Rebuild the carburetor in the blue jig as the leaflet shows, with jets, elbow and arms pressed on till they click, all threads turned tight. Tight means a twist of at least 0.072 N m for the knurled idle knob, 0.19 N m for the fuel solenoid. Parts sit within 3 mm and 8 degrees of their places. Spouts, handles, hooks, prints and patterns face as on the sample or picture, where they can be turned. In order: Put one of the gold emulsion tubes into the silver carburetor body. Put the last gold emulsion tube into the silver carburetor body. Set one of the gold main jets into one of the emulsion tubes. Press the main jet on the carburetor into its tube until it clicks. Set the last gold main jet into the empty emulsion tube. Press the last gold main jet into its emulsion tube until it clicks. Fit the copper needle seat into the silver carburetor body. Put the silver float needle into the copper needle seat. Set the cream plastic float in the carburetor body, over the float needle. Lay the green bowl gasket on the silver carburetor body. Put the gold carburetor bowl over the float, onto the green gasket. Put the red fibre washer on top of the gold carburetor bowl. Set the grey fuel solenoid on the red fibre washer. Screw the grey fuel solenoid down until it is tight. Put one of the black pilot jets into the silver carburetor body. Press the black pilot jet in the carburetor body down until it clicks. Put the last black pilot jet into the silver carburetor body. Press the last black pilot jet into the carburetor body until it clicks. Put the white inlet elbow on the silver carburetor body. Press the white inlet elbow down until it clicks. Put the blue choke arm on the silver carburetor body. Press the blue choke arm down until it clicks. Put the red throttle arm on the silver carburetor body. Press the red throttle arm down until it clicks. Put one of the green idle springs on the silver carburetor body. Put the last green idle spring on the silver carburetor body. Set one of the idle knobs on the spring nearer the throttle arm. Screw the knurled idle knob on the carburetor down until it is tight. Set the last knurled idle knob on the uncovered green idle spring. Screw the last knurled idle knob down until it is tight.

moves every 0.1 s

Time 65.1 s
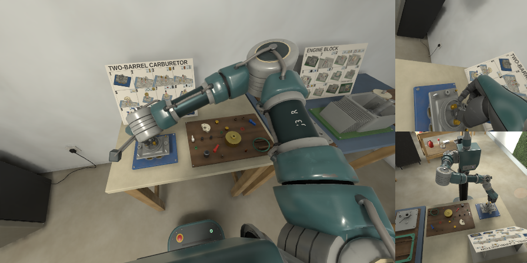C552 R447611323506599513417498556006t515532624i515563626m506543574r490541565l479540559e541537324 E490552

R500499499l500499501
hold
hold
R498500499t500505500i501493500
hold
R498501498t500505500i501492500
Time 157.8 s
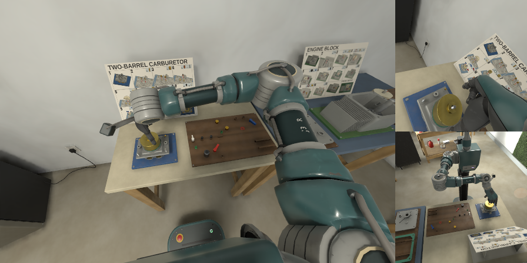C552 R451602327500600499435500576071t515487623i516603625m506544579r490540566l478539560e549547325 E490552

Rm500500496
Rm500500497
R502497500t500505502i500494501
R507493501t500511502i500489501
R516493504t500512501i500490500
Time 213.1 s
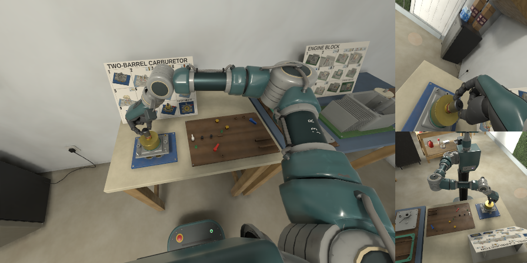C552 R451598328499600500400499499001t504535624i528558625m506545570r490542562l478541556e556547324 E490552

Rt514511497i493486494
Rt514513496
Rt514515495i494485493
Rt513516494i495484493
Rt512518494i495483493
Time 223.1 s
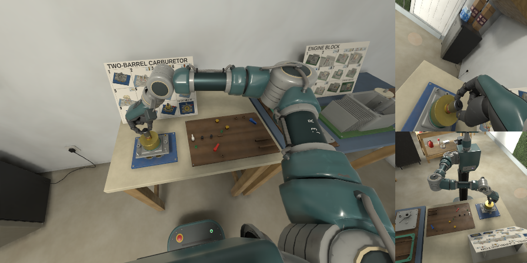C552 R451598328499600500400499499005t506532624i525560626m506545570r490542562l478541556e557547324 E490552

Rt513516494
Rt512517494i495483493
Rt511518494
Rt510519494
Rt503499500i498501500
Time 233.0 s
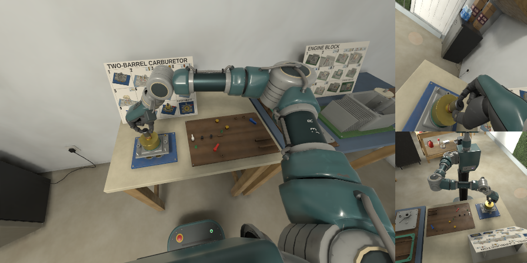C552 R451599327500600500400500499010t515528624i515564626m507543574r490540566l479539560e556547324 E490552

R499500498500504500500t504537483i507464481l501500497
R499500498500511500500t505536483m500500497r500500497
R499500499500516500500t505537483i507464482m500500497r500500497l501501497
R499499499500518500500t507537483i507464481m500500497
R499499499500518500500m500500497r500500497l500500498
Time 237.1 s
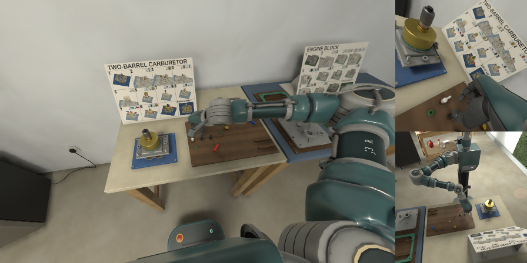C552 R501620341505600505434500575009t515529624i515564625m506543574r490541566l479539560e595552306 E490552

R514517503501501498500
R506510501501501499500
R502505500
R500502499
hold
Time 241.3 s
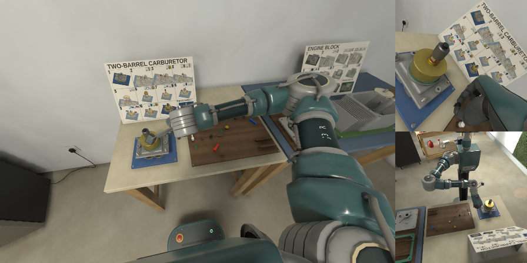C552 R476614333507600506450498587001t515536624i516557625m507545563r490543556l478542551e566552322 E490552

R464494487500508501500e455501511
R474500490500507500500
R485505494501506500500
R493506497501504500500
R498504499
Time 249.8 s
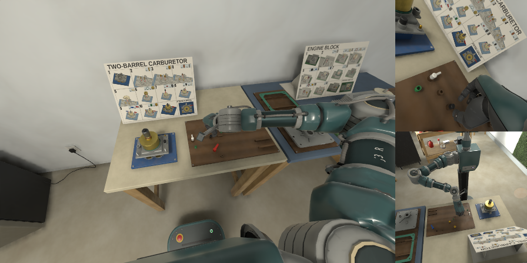C552 R516624345515598509449500586010t515529624i515564625m506544574r491540566l479540559e600554301 E490552

R499505499
R499511499
R500513499
R500511499
R500507499
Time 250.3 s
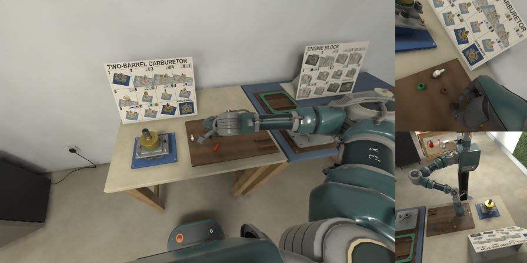C552 R517629344515599508449500586010t515529624i515564625m506544574r491540566l479540559e600556302 E490552

R499504499
hold
hold
hold
Rt500505500i500497500
hold
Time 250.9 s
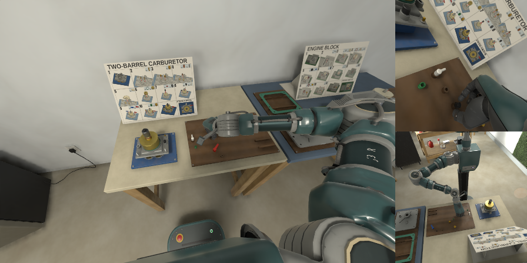C552 R517630345515599509449500586008t515530624i515563625m506544574r491540566l479540559e600557302 E490552

Rt500505500i500496500
Rt500504500i500496500
Rt500504500i500496500
Rt500501500i500499500
Rt501504499i501496499m500500499
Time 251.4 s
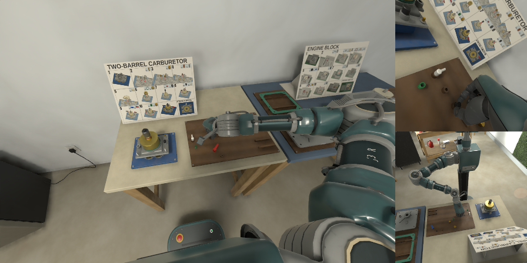C552 R517630345515599509449500586002t515535625i516560626m506544574r491540566l479540559e600557302 E490552

Rt501508497i501492497m500500497r500500497l500500498
Rt501511496i502490496l501500497
Rm500500497
Rt501511497i502490497m500500497r500500497l501501498
Rm500500497l500500498
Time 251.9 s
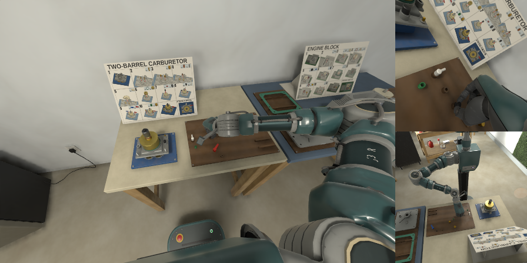C552 R517630345515599509449500586000t515536624i516558625m506544570r491540563l479540556e600557302 E490552

Rm500500497r499500497l500500498
hold
Rm500500497r500500497l500501498
R499496499
R499489499m500500497r500501498l500501498
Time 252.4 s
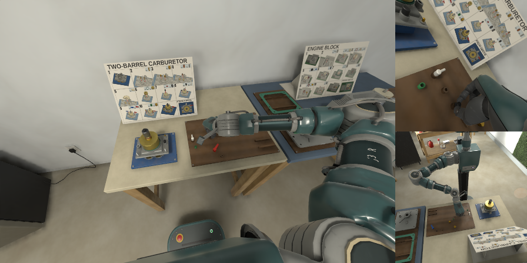C552 R516629345515599508449500586000t515537624i517558625m506544566r490540558l479541553e600557302 E490552

R495479498e501490500
R489471496501501500500t502511496m500500497r500501499l500501498e496485505
R477467493
R464467490500501500500m500501499r500501499
R455468488500502500500
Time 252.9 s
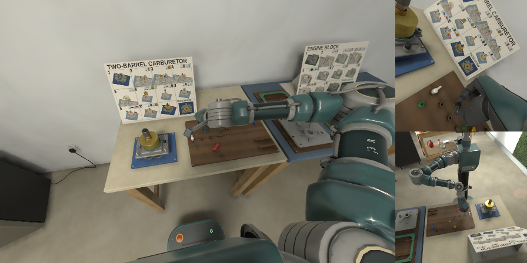C552 R505614342515598509450500587000t515537624i517559625m506545563r490542557l478542551e594550307 E490552

R451472487e459485528
R451474486500502500500r499501499e455483526
R451474486e452484523
R450474486500502500500e449484520
R450475486
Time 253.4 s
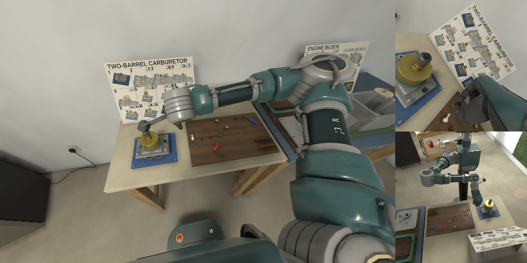C552 R482601336515598509453500588000t515537624i517559625m506545563r490542556l478542551e568541321 E490552

R450475486501501501500
R451475486501502501500
R451475486e449485504
R451475486500501500500t503510497r500501500e448482499
R450477486500502500500
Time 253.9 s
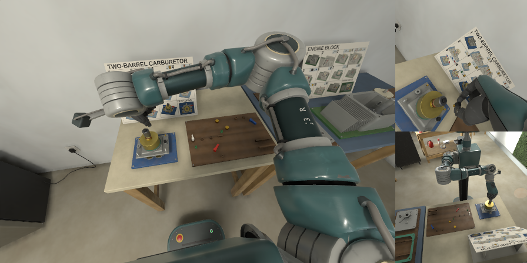C552 R456588329515598509455499589000t515537624i517559625m506545563r490543556l478542551e540533324 E490552

R449481485
R455497487501501501500
R467523491501502501500
R481544495e477531501
R492553498501501500500e489551505
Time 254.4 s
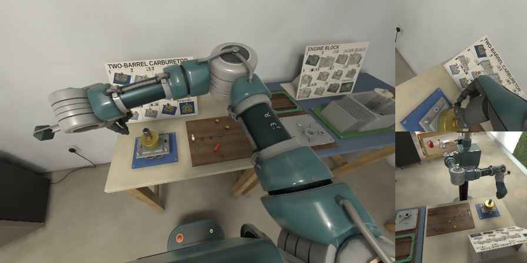C552 R436596324515598509458498591000t516537624i517559625m506545563r490543556l478542551e519537322 E490552

R499551500501502500500
R501544500
R501533499e502540500
R501522498500501500500e501535499
R501513499e502521499
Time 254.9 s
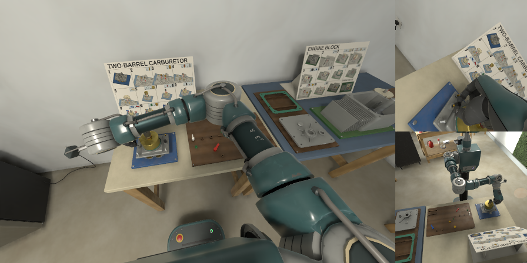C552 R436614324516598509461498592000t516537624i517559625m506545563r490543556l478542551e518559322 E490552

R500505500e501510499
R500503500e500508499
hold
hold
hold
R501500499
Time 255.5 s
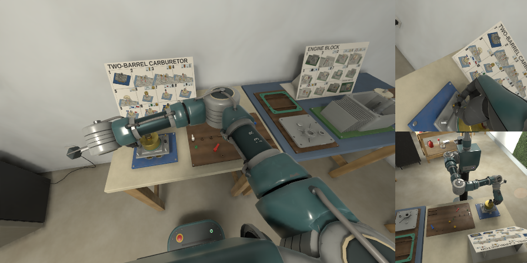C552 R436615324516598509461498592000t516537624i517559625m506545563r490543556l478542551e518563322 E490552

R502502501
R502503501
R501503501
R501502500
R501502500
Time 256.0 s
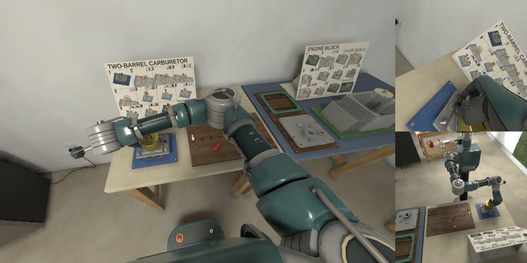C552 R437617325516598509461498592000t516537624i517559625m506545563r490543556l478542551e519563322 E490552

hold
R500501499
R499502499
R499502499
R500502499
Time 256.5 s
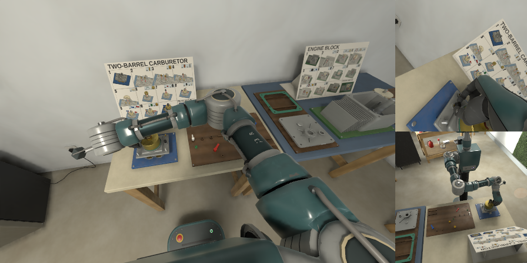C552 R437618325516598509461498592000t516537624i517559625m506545563r490543556l478542551e519564322 E490552

R500502499
R500502499
hold
hold
hold
Rt501505498i500495498
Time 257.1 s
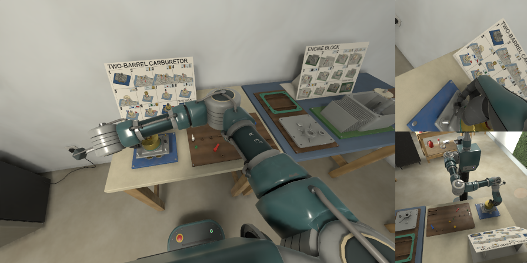C552 R437619325516598509461498592000t516536624i517558625m506545563r490543556l478542551e519564322 E490552

R500500499t499500500i500499500
Rt500499500i500501500
Rt500499500i500502500
R500500499t501498500i500502500
Ri500502500
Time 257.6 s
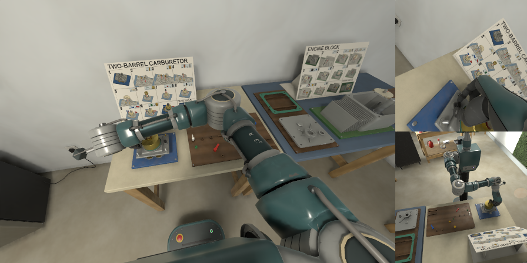C552 R437619325516598509461498592004t516534624i516561625m506545563r490543556l478542551e519564322 E490552

Rt500498500i500501500
Rm500501503r500500503l500499501
Rt499499500i499500500m500499507r500498506l501498505
Rt499499500m500498508r500499504l500498504
Ri499500500m500499504r500498505l501499506
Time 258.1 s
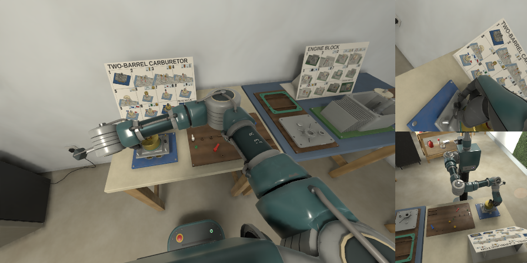C552 R437619325516598509461498592006t515532624i516562625m506544570r490542561l478540555e519565322 E490552

Rm500500502r500499504
R500498499m500500502r500498503l501500504
R500495499m500499503r500500502l500500502
R499492499m500500502
R499490499m500500502r500500501
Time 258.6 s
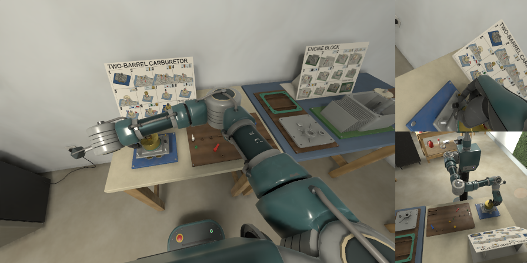C552 R437617325515598509461498592006t515532624i515562625m507543573r490540565l478539559e519564322 E490552

R500492499
R500496499
hold
hold
R499500499t500503500i500497500
R498500500t500505500i501495500
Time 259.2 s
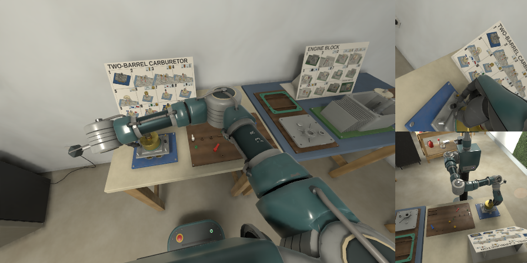C552 R437615325516598509461498592004t515533624i515561626m507543574r490540566l478539559e519563322 E490552

R499501500i501495500
R500502499t500505500i501495500
R500502499t499504500i500495500
R500502499t499504500i500495500
R500504499t500505500i501495500
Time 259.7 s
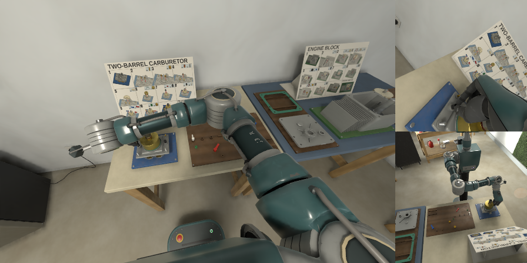C552 R436616325516598509461498592000t515540625i516553626m507543574r490540566l478539559e519563322 E490552

R500507499t501502499
R500509499t501508498i501491497m500500499r500500499l500500499
R500512500t502513496i502487495m500500497r500500497l501500497e499511498
R500514500t502515495i502486494e502516498
R501516500t502504500i500499500m500500497r500500497e501518497
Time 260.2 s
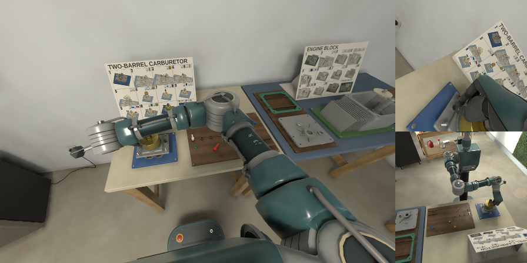C552 R435617326515598509461497592000t512541624i517549625m507543571r490540563l479539557e518566323 E490552

R502517500500501499500i500501501r500501499l500500499
Rt503503500m500500501r500501501l500500501
Rt505512496i502490496m499500500r500501500l500501500
R502517502499500499500m500500498r500501498l500501498
Rt504504499i500497499
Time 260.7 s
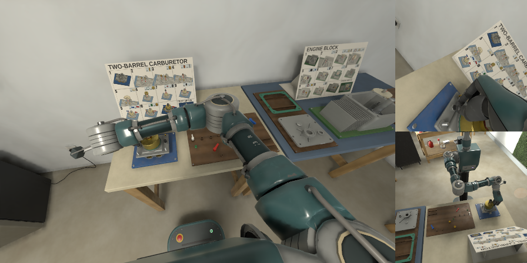C552 R435617326514598510461496592000t511541624i517550625m506543570r490541561l479540556e518568323 E490552

R502515501t504501500i500501500m500500499r500500499l500500499
R502508501t504498500i499504501m500500501r500499501l500499501
R502499501t504492501i499510501m500500504r500500502l501498503
R502492500t503489500i498514500m500500505r500500502l501499504
R501484499500499500500t502489500i498515500r500500502
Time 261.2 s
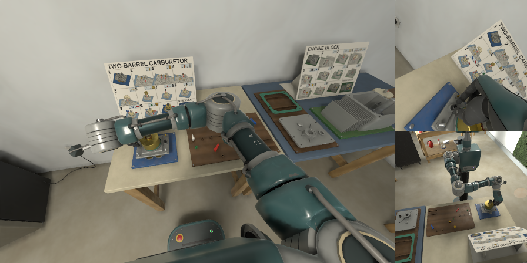C552 R436615325515598509461498592003t514533625i516559627m506543573r490541563l479539558e519567321 E490552

R501472497500496501500i499509498r500500502
R501462497500491501500t501497500i500504500r500500502l500500501e508478505
R500452498500487501500i500501500e512472506
R500446499499484501500r500499501e514472505
R503445499498482501500e518475505
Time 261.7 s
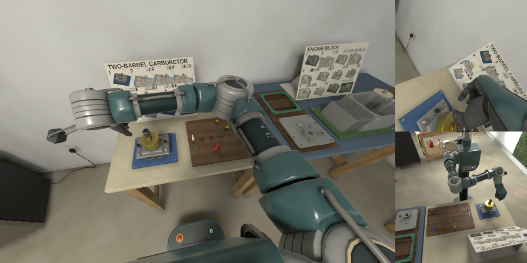C552 R436595325512599511445498584011t515528624i515565625m506544574r490541565l479539560e523556324 E490552

R508448500498482501500t500501500
R523464504499482501500
R539483509499482501500
R548505512498482501500
R550519513498482501500
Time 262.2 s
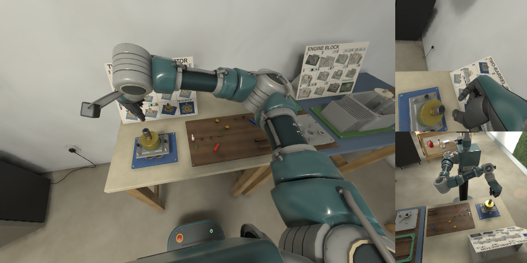C552 R453581330506599511419498558010t515529624i515565625m506544574r490540566l479539560e546553326 E490552

R548525512498482501500e566524488
R548526512498482500500e563520483
R547526512498483500500e558518479
R547526512498483500500
R546526512499482500500
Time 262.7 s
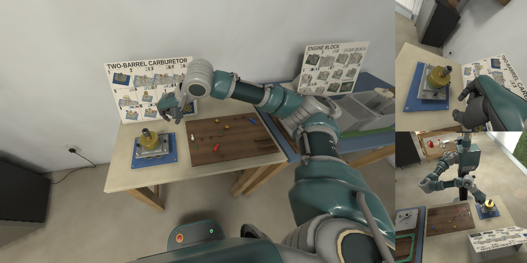C552 R479595336501600508404499529010t515529624i515565625m506544574r490540566l479539560e578564316 E490552

R544531511499482499500
R536538509498482499500
R527544507498482499500
R516544505498482499500
R507539502499482499500
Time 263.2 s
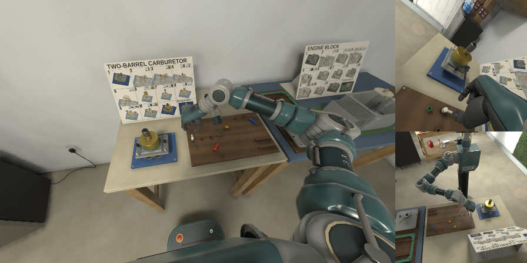C552 R494616341499600505400500496010t515529624i515565625m506544574r490540566l479539560e590573306 E490552

R501529500499484499500
R499520498499488499500
R499510498500494500500
R500504499
hold
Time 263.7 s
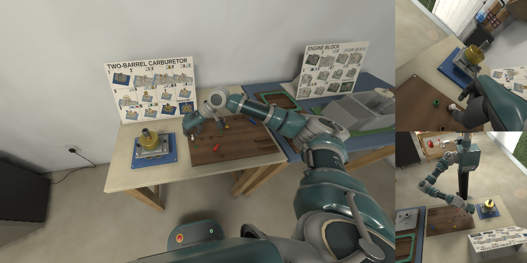C552 R494624341499600504402500482010t515529624i515565625m506544574r490540566l479539560e588577307 E490552

R499500499
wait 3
R499505498
R500511498e500501499
R500513498
R500510499
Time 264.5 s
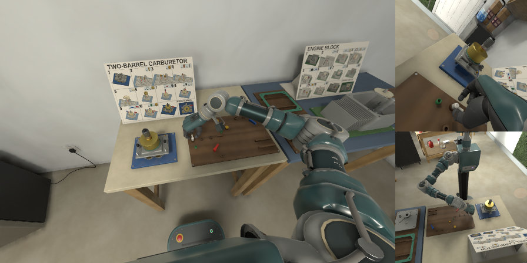C552 R494628340499600504402500482010t515529624i515565625m506544574r490540566l479539560e588578306 E490552

R499507498
R499504499
hold
hold
hold
Rt499505500i500496500
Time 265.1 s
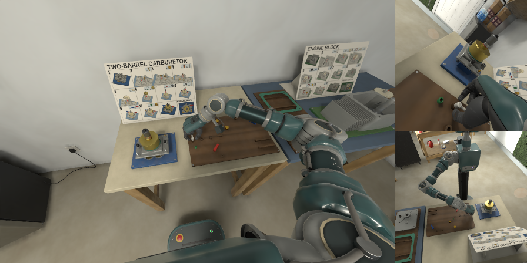C552 R494630340499600504402500482010t515529624i515565625m506544574r490540566l479539560e588579306 E490552

hold
Rt500505500i500495500
Rt500505500i500495500
Rt500505500i500495500
Rt500502499i500498499
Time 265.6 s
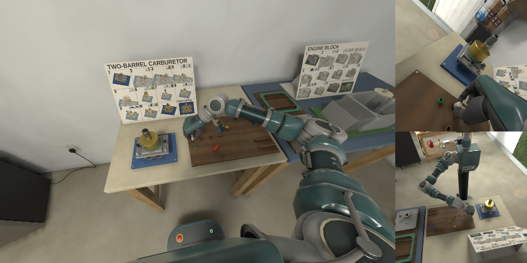C552 R494630340499600504402500482002t515535625i515559626m506543574r490540566l479539560e588579306 E490552

Rt501506498i501494498m500500498r500500499l500500498
Rt501507497i501493497m500500497r500500497
Rt501508498i501492498m500500497l501500497
Rm500500497r500500497
Rm500500497r500500497l501501497
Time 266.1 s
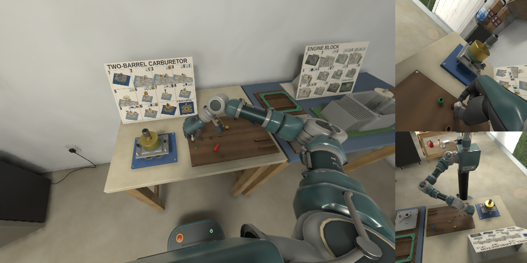C552 R494630340499600504402500482001t515535625i516559626m506544570r490540562l479539556e588579306 E490552

Rm500500497r500500497
hold
R499496499m500500497r500501498l500500498
R499489498
R493481499
